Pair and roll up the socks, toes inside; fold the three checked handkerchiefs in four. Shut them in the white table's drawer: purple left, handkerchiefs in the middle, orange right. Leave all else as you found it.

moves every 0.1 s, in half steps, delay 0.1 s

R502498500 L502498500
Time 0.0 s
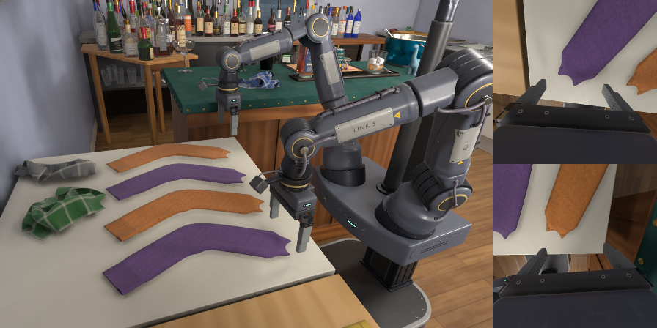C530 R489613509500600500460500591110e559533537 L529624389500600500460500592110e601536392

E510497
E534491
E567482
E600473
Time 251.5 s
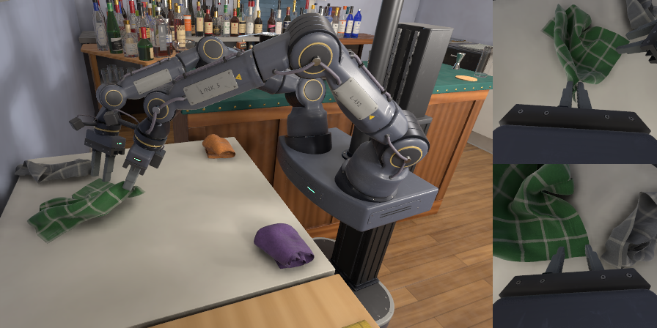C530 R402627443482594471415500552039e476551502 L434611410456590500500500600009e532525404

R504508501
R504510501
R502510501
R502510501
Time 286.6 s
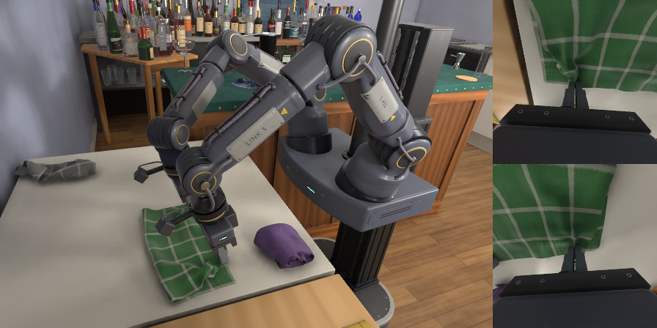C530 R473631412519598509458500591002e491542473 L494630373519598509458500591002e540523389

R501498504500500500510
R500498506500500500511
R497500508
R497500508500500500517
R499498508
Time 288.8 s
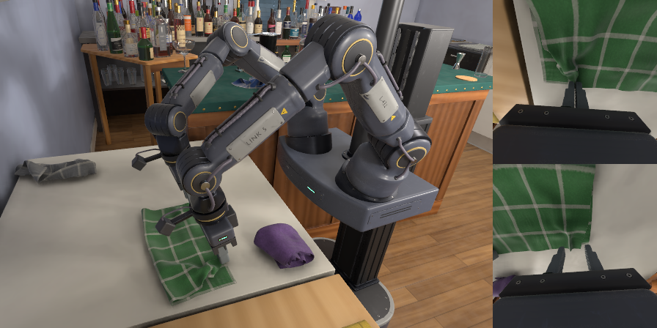C530 R470623417518598508454501589038e491535480 L494630373519598509458500591002e540523389

R463462542486476504500 L501500503
R455466552486476504500
R456470555489478503500
R454470556489480501500
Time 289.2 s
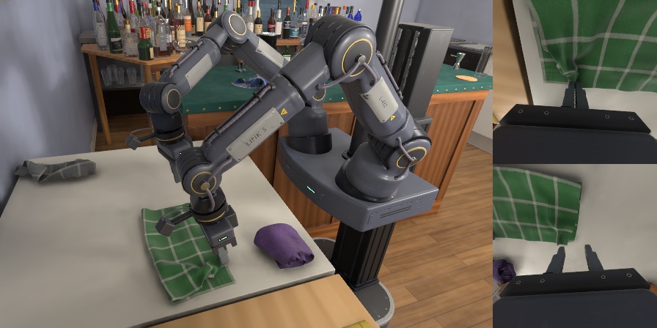C530 R462616426515599501439509579038e489530492 L494631373519598509458500591002e540523389

R454472554489480501500
R452476554489478503500
R454476556486476504500
R463482549486474504500 L502498501498500499500
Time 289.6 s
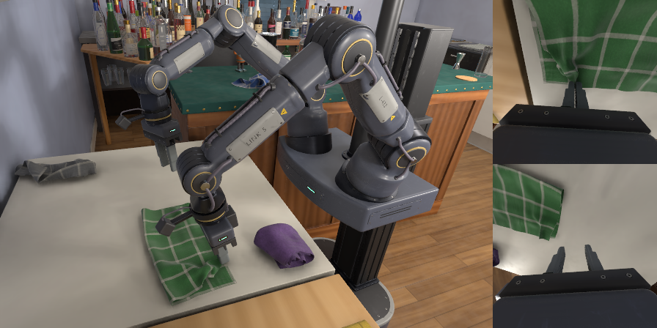C530 R453611436514599495429514569038e487529501 L494631374519598509458500591002e540523389

R473486537485472506500 L500496500494502498500
R480490529486472510500 L498492499489504494500
R485494525485472512500e499498542 L497486501486504491500
R489496520485472512500e499500542 L496482499484504490500
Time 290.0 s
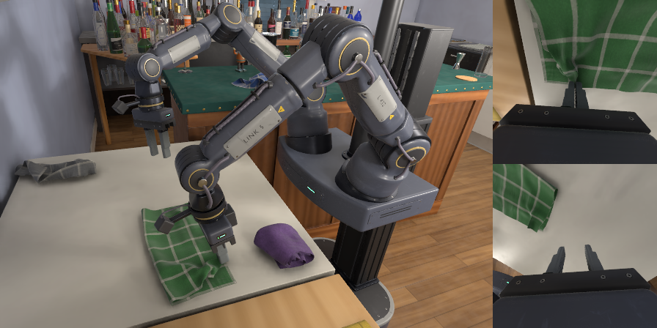C530 R446607445511598486415516549038e487528513 L493630373522597503460506591002e538523392

R490496518487472513500e500500538 L494480498484504490500
R494496513487472513500 L492480497484504490500
R494496511487472513500 L494480498482504490500
R497498508485474512500 L496482499482504490500
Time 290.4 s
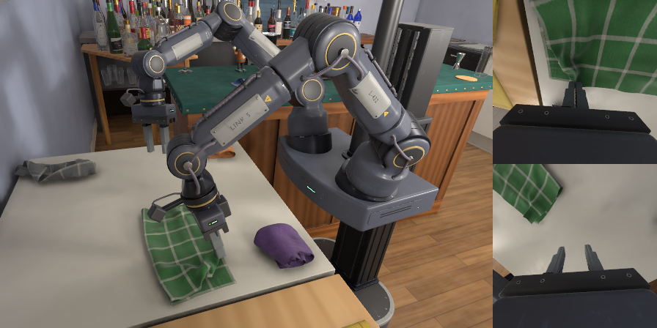C530 R443607449506597478405512528038e487527521 L492626373529595491463520591002e535523398

R501498504486476510500 L499486497479506489500
R501498503489480509500 L499490497475506487500
R502498501489484507500 L499490497471508486500
R502498501487486506500 L501492498471508486500
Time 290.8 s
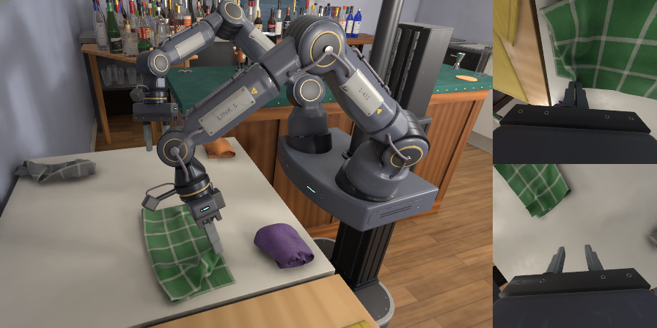C530 R443607450503595470401506511038e488527527 L491623372537589474470538587002e531525407

R502498501487484506500 L501492496470508488500
R502498501489484507500 L501494496470508488500
R503498499489484507500 L503494497471508486500
R503498499490488505500 L503496497477508488500
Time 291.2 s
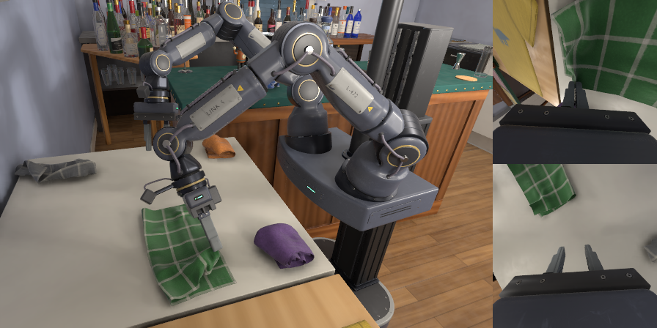C530 R443607450502593462400503500038e488528531 L491622372542579455478556580002e527528415

R503498499492492504500 L503496497484506492500
L503498497
hold
R502500501
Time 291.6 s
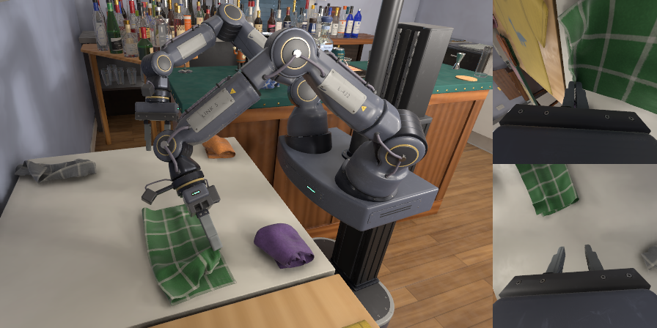C530 R443607450502591458400500494038e488530533 L491621371545570444485567572002e525531420

hold
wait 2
R503498499 L503500499
R503498497 L504500499
L504500499
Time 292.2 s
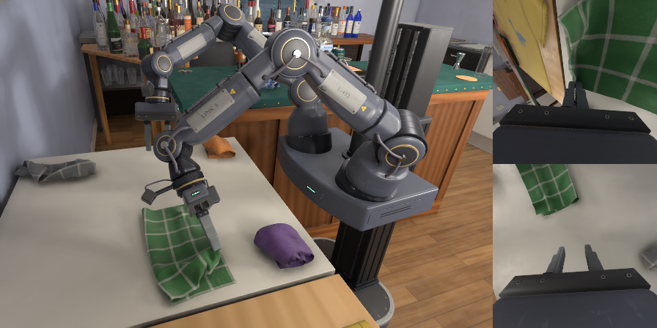C530 R443607449502591458400500494038e488530533 L491621371545570444485567573002e525531420

hold
hold
R510500495496506501500
R518500489491512501500
R529500482489520503500
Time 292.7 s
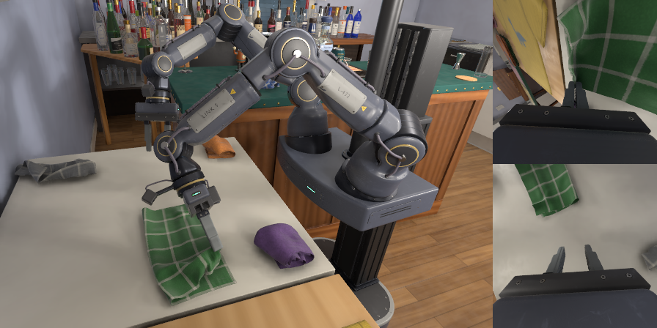C530 R444607449501590456400499497038e489529534 L491621371545570444485567573002e525531420

R535500478487526502500
R540502475484526503500
R540504475482526502500
R541504474482528502500
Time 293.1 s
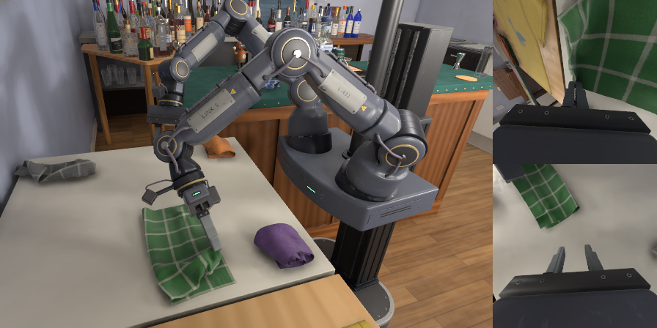C530 R450608445492585449401498512038e493524535 L491621371545570444485567573002e525531420

R541506474484528503500
R543506472484526503500
R543506472486526504500
R538506475488524504500
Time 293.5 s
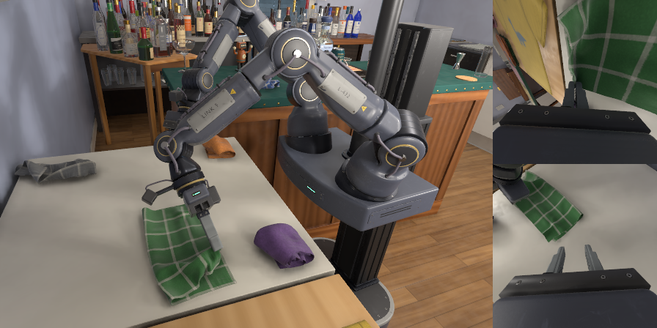C530 R460610438477577441406499535038e501514526 L491621371545570444485567573002e525531420

R535506476487522506500
R535508476489522507500e558462397
R539508473489524507500e560472391
R541512472489526507500e559484387
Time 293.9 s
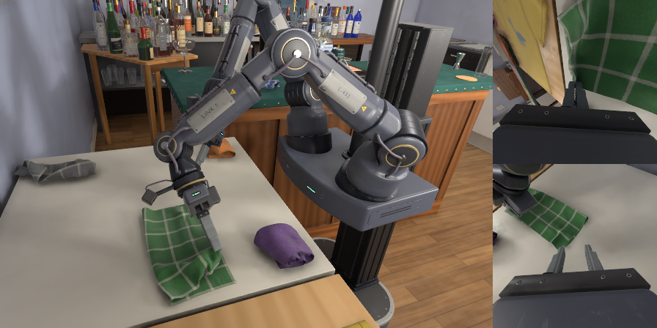C530 R468611433464571439414500551038e513505505 L491622371545570444485567573002e525532420

R544514470489528509500e560496385
R544516470489528509500e557506393
R533512477491522508500
R522508484494514504500
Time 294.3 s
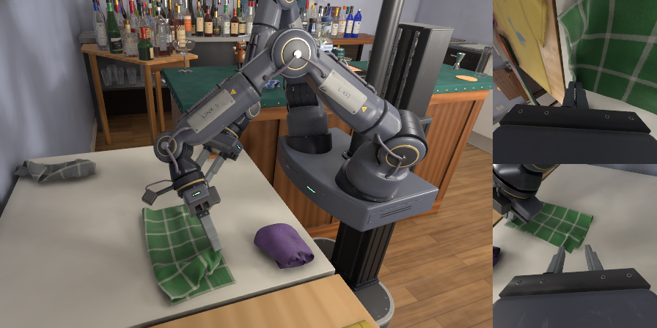C530 R476615427449563442425500566038e525506484 L491622371545570444485567573002e525532420

hold
hold
R502498501
hold
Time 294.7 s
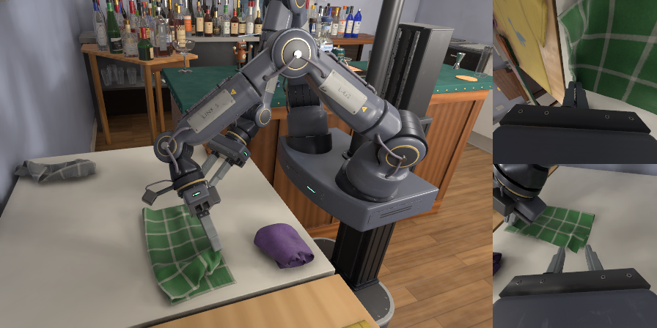C530 R478616425445562443428500570038e527506481 L491621371545570444485567573002e525532420

L502500501499500502500
L503504499504498506500
L504508499509496511500
L506512500511496516500
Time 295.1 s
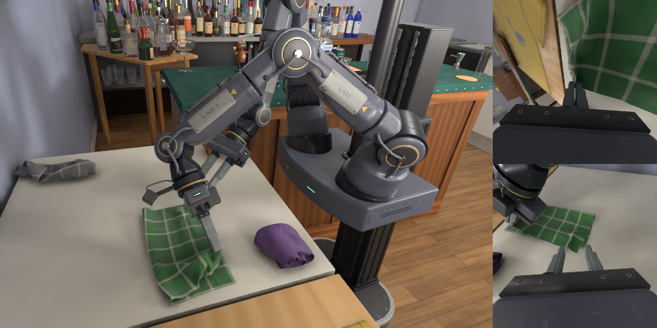C530 R478616425445562443428500569038e527506481 L491622371543572446483565574002e526530419

L506514502515496518500
L504512508517496518500
L503512511519496519500
L501512517521496518500
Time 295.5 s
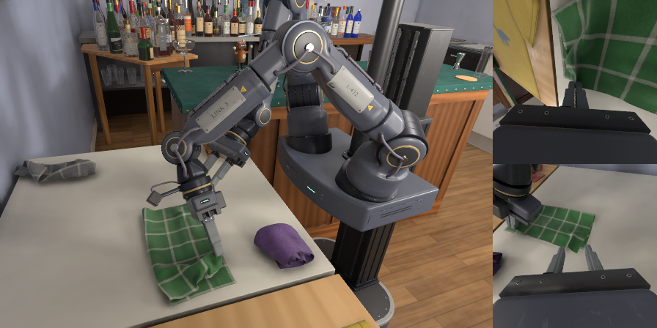C530 R478616425446562443428500569038e527506481 L492625371536582455474555579002e529526415

L499510516521496518500
L499508516520498517500
L499508515520498517500
L499508515522498516500
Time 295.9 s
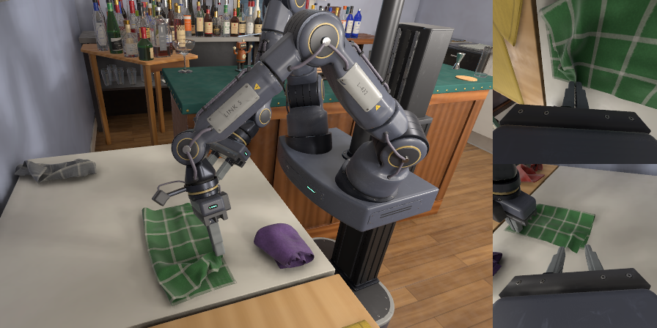C530 R478616425446562443428500569038e526506481 L492628375524592470465537586002e535521407

L500506513522498516500
L500506513520498515500
L499506510521498513500
L499504508516498510500
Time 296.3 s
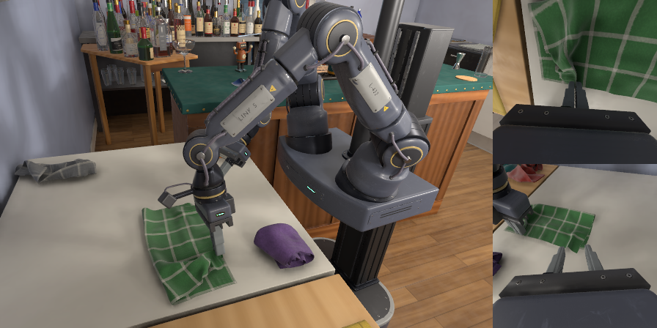C530 R478616425446562443428500569038e526506481 L491629377514598484461521590002e539519401

L501500504510498508500
hold
L501500503
hold
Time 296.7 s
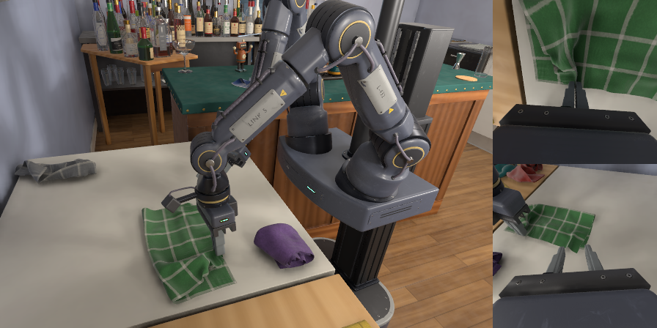C530 R478616425446562443428500569038e526506481 L491630378509599492459511590002e541518397

hold
hold
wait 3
L502500501508500507500
L502502501515500511500
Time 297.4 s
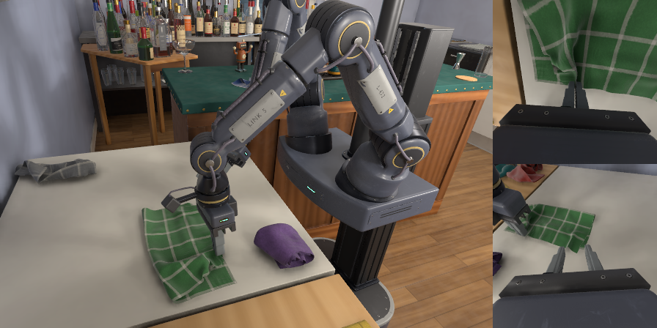C530 R478616425446562443428500569038e526506481 L491630379509599493459510591002e542518395

L503504499517500512500
L500506500517500512500
L500502500510498508500
L502500501503498503500
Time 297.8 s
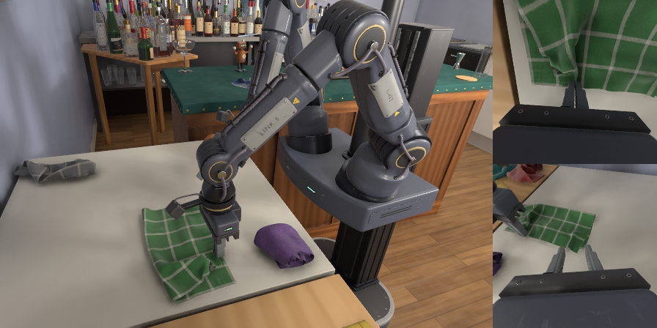C530 R478616425446562443428500569038e526506481 L491631378500600505458495591002e546518389

hold
hold
L506500496500500500506
L508500490500500500511
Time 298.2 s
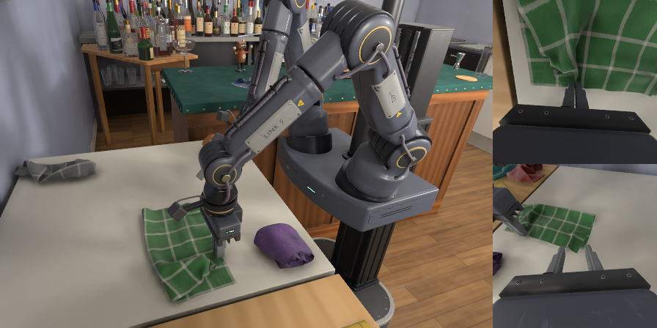C530 R478616425446562443428500569038e526506481 L491631378499600506458495591002e547518388

L508500488
L508500488500500500518
L508500488
L509500486500500500507
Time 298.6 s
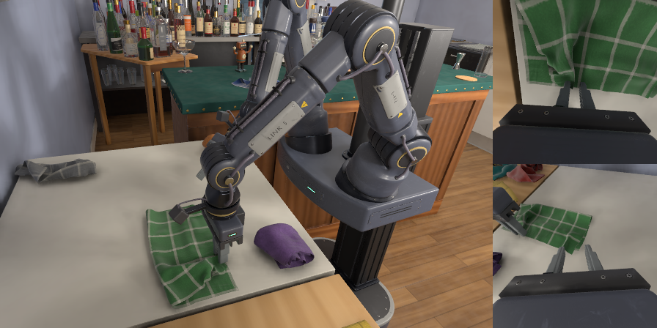C530 R478616425446562443428500569038e526506481 L492631376499600506458494591020e547518387

L507500485
L507500485500500500506
L508500488
L508500488498500499507
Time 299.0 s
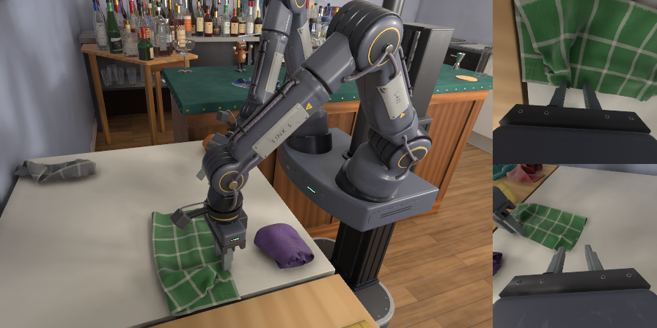C530 R478616425446562443428500569038e526506481 L494631372499600506458494591033e549518386

L509500486
L508500488
L505500491
hold
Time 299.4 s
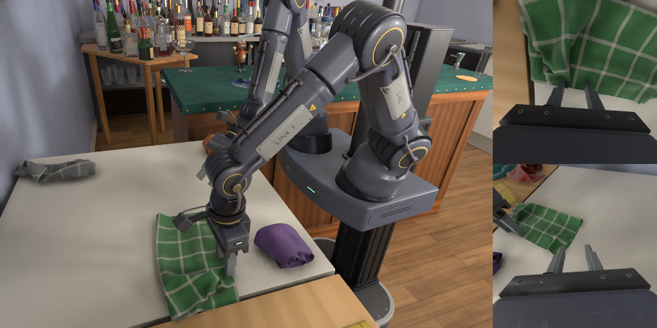C530 R478616425446562443428500569038e526506481 L495631370499600505458495591039e549518385

hold
hold
R497494503506502496500 L501496503
R494490506511504491500 L501490503
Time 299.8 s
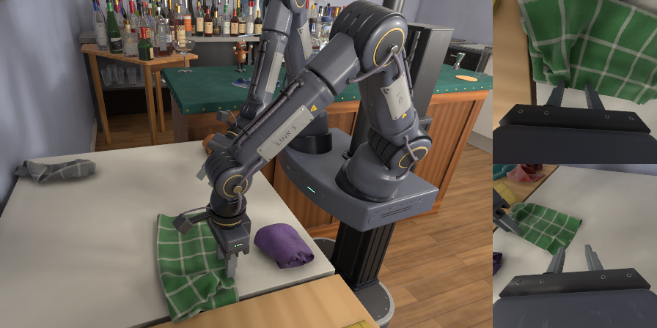C530 R478615425446563445429500570038e527505482 L495631369499600505458495591040e549518385

R489484507516506484500 L501482503
R485484508520508479500 L502474501
R480486508521510475500 L502470501502502501500
R478490509521510475500 L502470501503502503500
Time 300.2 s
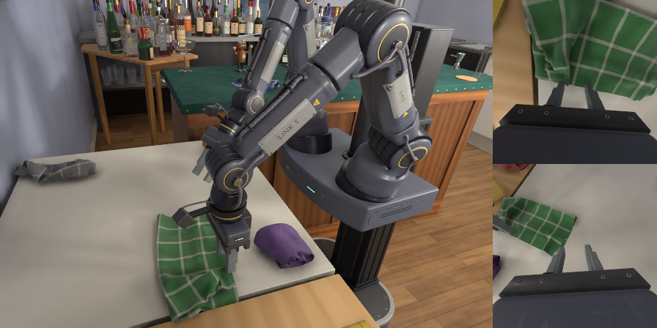C530 R474612427453577457433500574038e534503483 L495626369499600506459494591040e552516385

R474494508519510475500 L503470497504504506500
R472498508518512477500 L505468491506508508500
R468500506519514475500 L510466482507510511500
R465500505517514474500 L515464475509510511500
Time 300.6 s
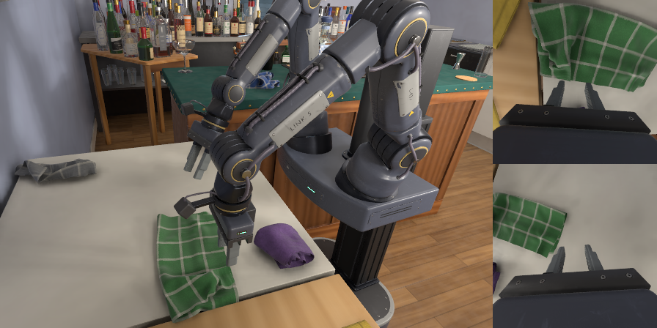C530 R468612428466590473440501580038e535505477 L496620367494599510464488592040e558513383

R460498506517514476500 L516464472509510511500
R458498507517514476500 L517462468507510511500
R454500504517514476500 L521460463508510509500
R454500504517512476500 L522460461508508509500
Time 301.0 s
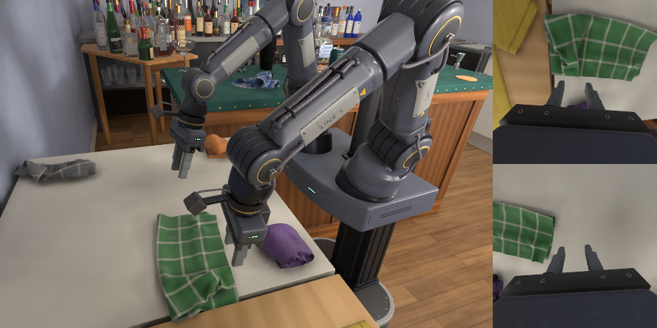C530 R458612428481597487449501586038e527513469 L500612360487598517472480594040e567512379

R463500502513510481500 L517470468506506508500
R473498504508506488500 L513478479504504506500
R489498503504502495500 L508486490
hold
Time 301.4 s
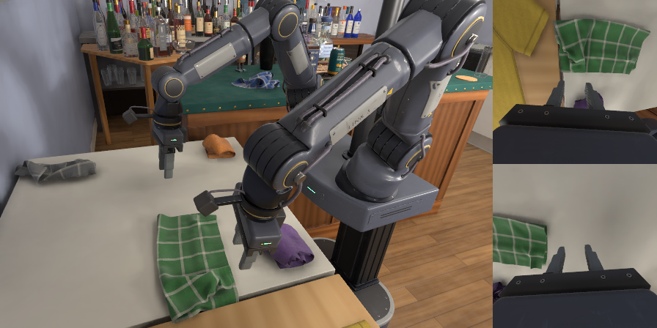C530 R452612428491599495453500588038e520519466 L503607354483596521476476594040e572511377

hold
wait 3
R499498504
L501498504
R501498504
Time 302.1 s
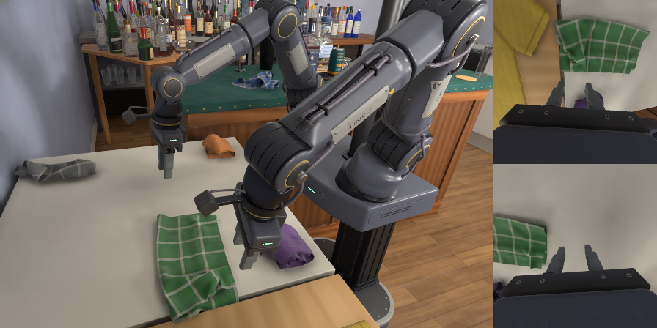C530 R452612429491599495453500588038e520519466 L503607354483596521476476594040e571511377

hold
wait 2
R502500501
R505504497501494498500
R515508488503484497500
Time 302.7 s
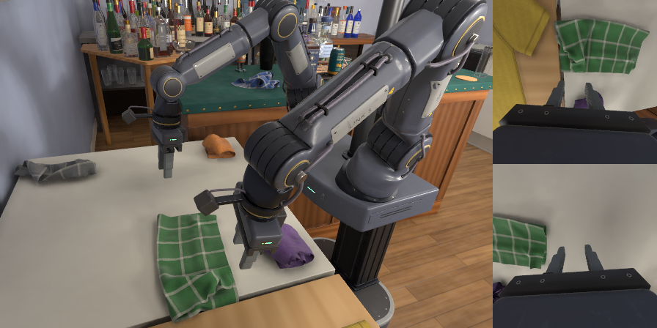C530 R452612429491599495453500588038e520519466 L503607354483596521476476594040e571511377

R522514480508474496500e489512494
R531516470509464492500e482514496
R536518463510454491500e476518496
R542518457509444492500e473520497
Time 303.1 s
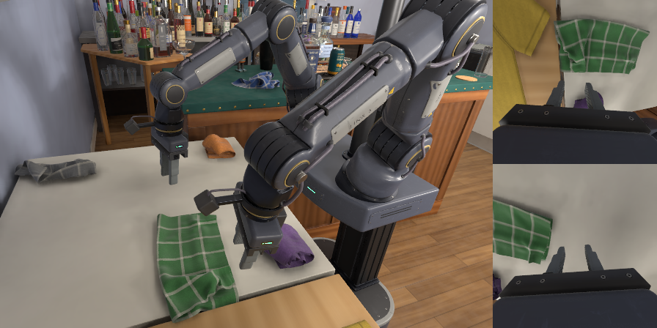C530 R457615423496600499434498575038e517522465 L503607354483596521476476594040e571511377

R541516453509440492500e471524499
R543510449507438492500e466526499
R538504449504438493500e466526499
R533496452502440494500e468526502
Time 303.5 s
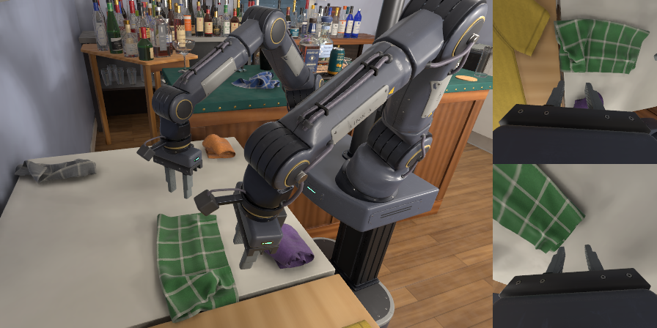C530 R466618412501600505408499539038e510527464 L503607354483596521476476594040e571511377

R527490450499440496500e467530504
R519484456496446499500e469528504
R513480460494452498500e471526505
R507476466494460500500e473524504
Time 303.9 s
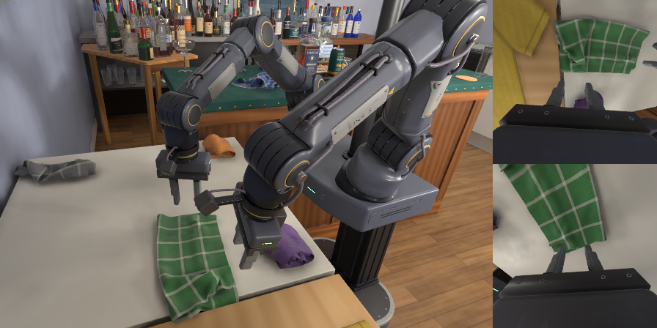C530 R471617403501600505400501502038e505531465 L503607354483596521476476594040e572511377

R501478473496468501500e478522503
R498482480496476501500e482518502
R496484486496482501500e486514504
R500490494496488501500e491510503
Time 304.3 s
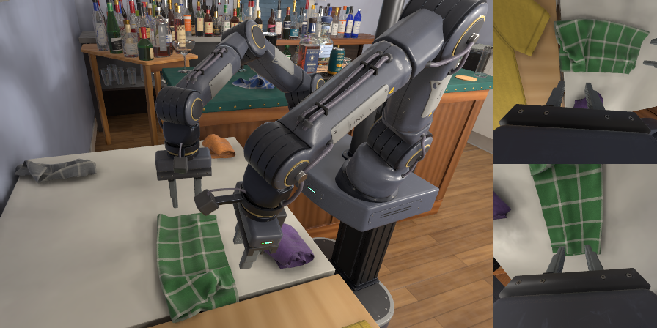C530 R471612396500600502403501477038e501535466 L503607354483596521476476594040e571511377

R501494498e496506501
hold
R501498503500500500500
hold
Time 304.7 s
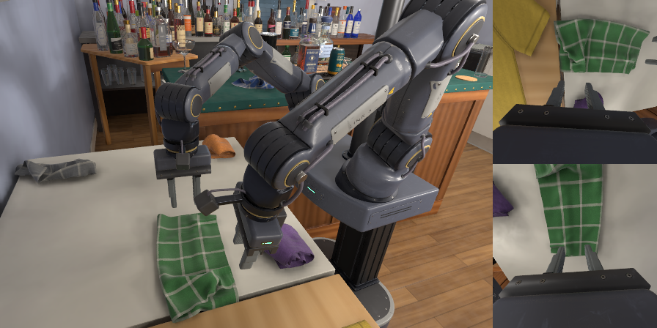C530 R471611395500600500404500471038e500536467 L503607354483596521476476594040e572511377

hold
R502510501500500500509
R503526497500502500525
R504540495
R504548495499502502534
